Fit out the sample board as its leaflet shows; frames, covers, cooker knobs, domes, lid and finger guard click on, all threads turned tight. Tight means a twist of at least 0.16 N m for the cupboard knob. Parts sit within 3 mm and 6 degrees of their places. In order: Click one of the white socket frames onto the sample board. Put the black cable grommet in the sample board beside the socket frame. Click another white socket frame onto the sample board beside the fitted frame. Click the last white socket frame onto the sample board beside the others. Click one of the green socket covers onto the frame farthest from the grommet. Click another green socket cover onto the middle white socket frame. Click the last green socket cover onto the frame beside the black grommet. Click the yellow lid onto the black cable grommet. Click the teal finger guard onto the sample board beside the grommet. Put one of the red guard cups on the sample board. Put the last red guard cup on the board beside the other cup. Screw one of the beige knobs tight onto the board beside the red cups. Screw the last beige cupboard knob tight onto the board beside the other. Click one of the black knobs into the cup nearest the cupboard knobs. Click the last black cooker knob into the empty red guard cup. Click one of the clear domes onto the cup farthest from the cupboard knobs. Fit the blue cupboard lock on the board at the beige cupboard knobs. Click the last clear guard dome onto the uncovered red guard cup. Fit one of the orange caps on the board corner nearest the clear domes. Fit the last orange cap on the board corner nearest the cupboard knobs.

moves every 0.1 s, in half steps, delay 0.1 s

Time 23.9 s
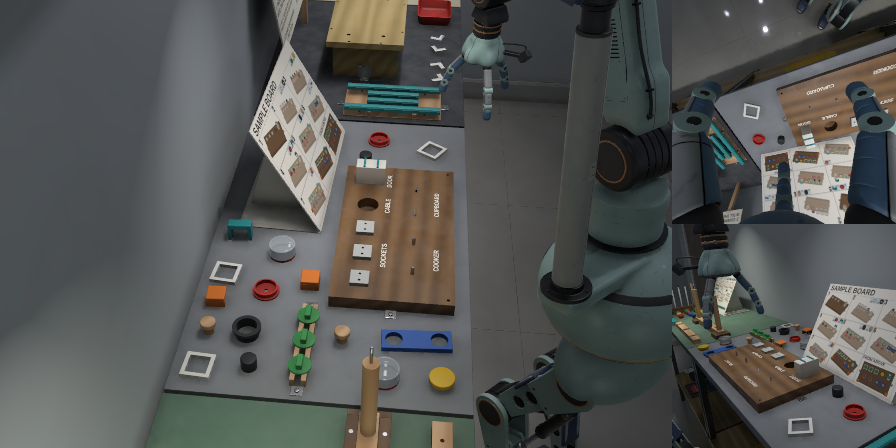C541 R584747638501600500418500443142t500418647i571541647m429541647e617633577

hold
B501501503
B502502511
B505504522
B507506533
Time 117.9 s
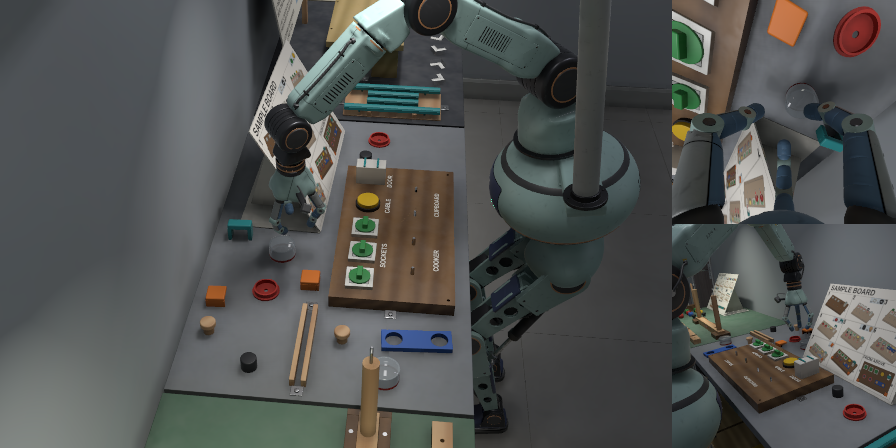C541 R478790582502599511401501517052t500466647i529517646m470517646e542678604

R404502568504488501500
R421514575504490501500
R439526564504494501500
R465532536502496501500
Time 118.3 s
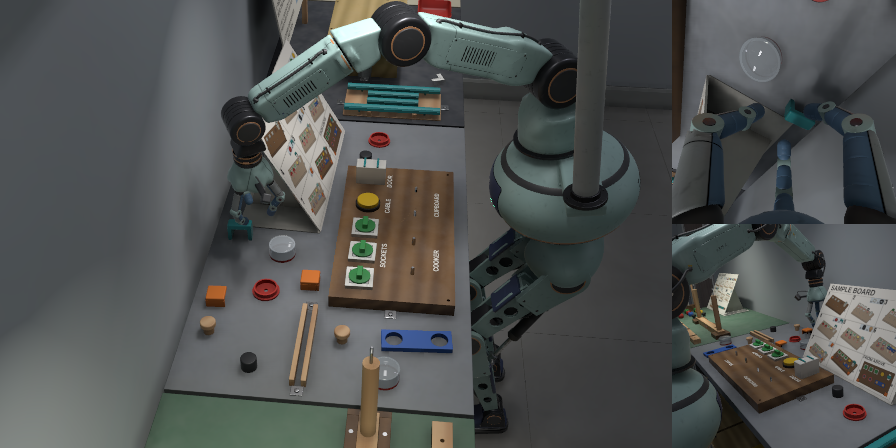C541 R457791593503599513400502508052t500466647i529517646m470517646e533695607

R486532512
R498522503
R499512502
hold
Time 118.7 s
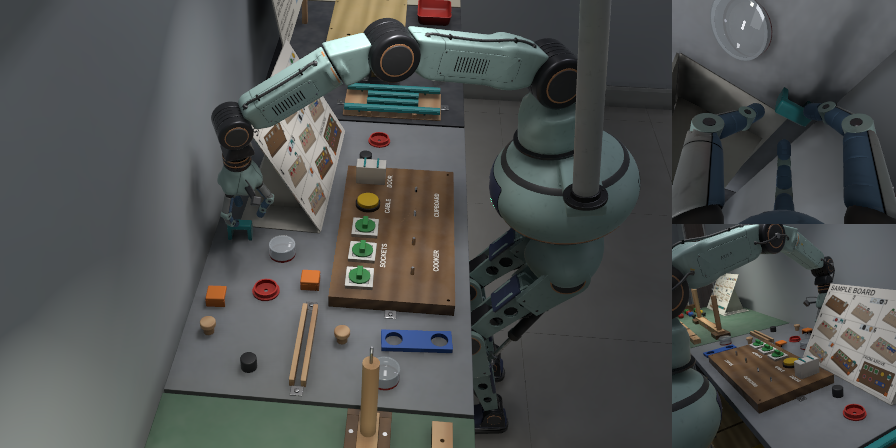C541 R453797598503599514400502506052t500466647i529517646m470517646e530703609

hold
hold
R500518500502502501500t500505500i497498500m504498500
R500534500502504501500
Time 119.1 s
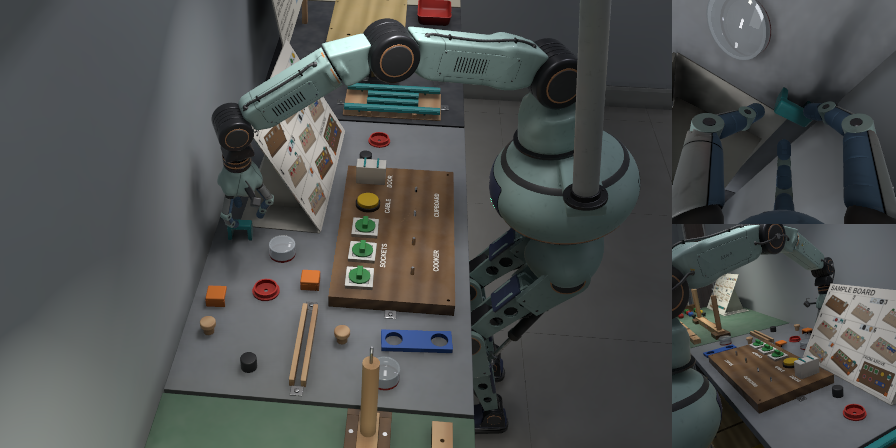C541 R453798598502599514400501506052t500466647i529517646m470517646e530703609

R500534500t500505500i497498500
R500524500t500505500i497498500m503498500
R500512500t500505500i497498500m503498500
Rt500505500i497498500m503498500
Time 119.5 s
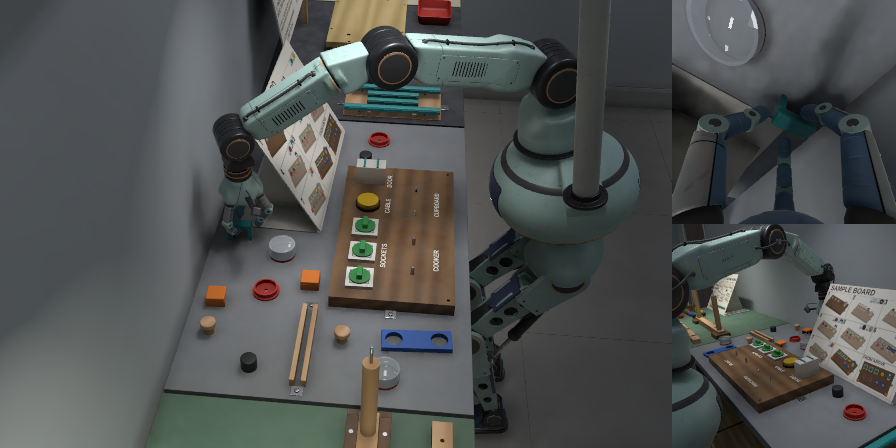C541 R453804598502599515400501508043t500472647i526515646m474515646e529707608

Rt500505500i497498500m503498500
Rt500505500i497498500m503498500
Rt500505500i497498500m503498500
Rt500505500i497498500m503498500
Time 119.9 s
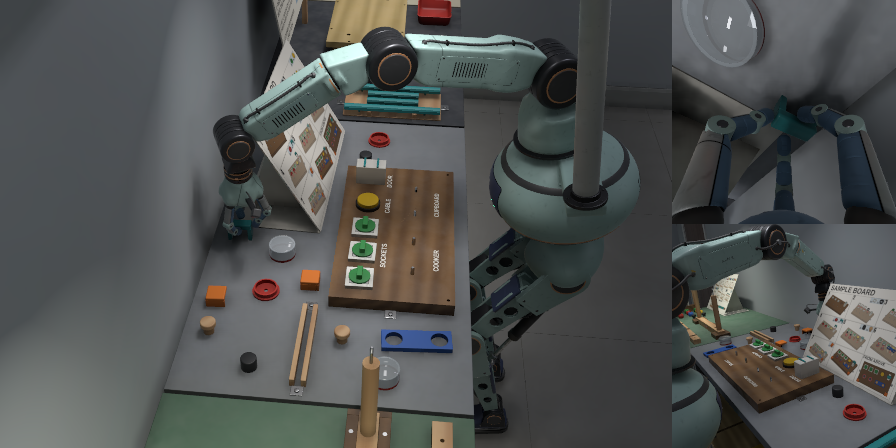C541 R453804598502599515400501508032t500479647i522513646m478513646e529707608

Rt500505500i497498500m503498500
Rt500505500i496498500m504498500
Rt500505500i501501500m499500500
Rt500503498i496498498m504498498
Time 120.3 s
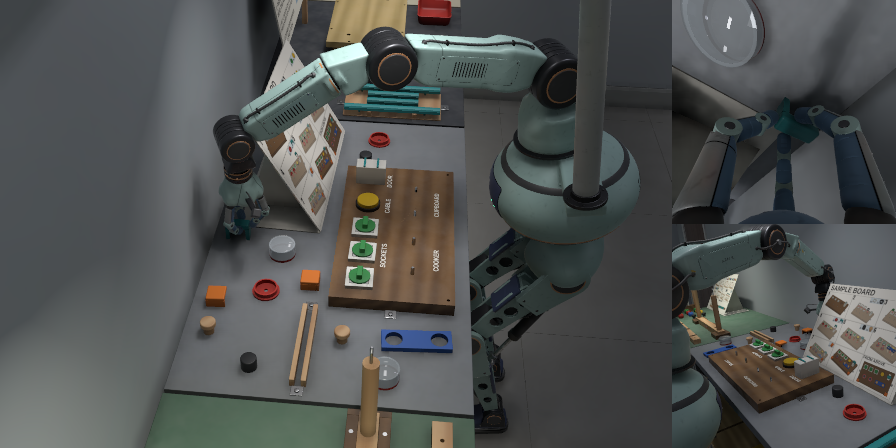C541 R453804598502599515400501508024t500484647i520511646m481511646e529707608

Rt500508495i488493494m512493494
Rt500512492i480488489m519489490
Rt500513493i480489489m518490490
R499502502t500512494i481490490
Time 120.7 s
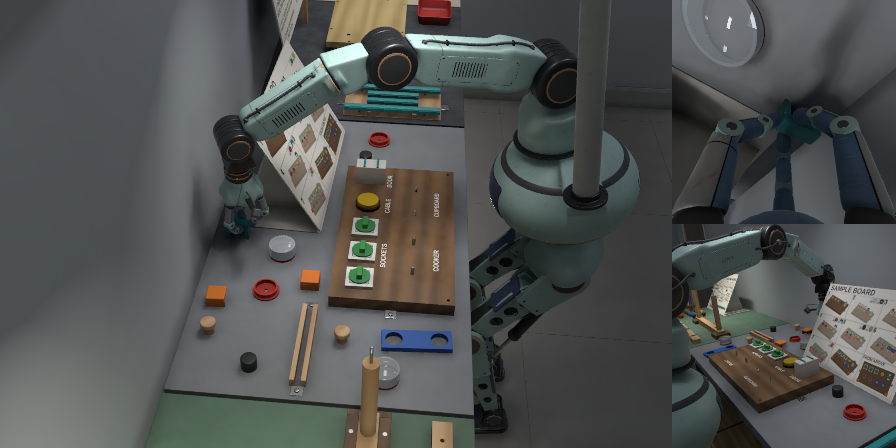C541 R453804598502599515400501508018t500488645i518510645m483509645e529707608

Rm518492491
R500500500
hold
R501498498500502500500
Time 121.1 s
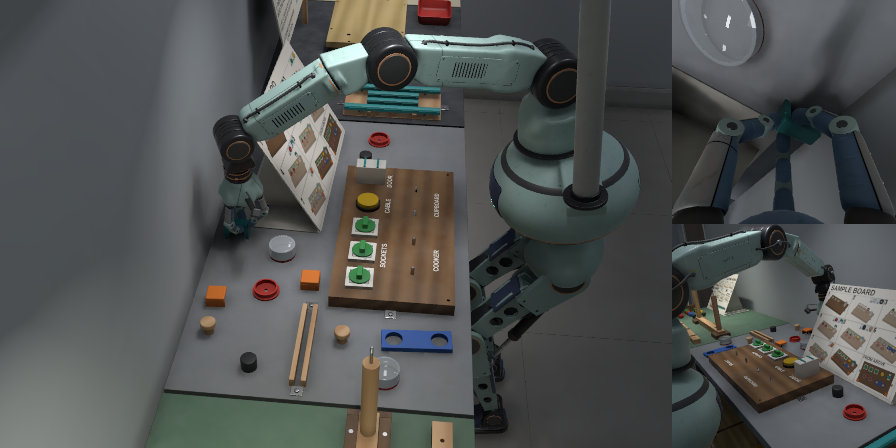C541 R452805599502599515400501508018t500488645i518509645m483509645e529708608

R505482496500504500500
R517464490500510500500
R546454475499522502500
R577454458499534502500
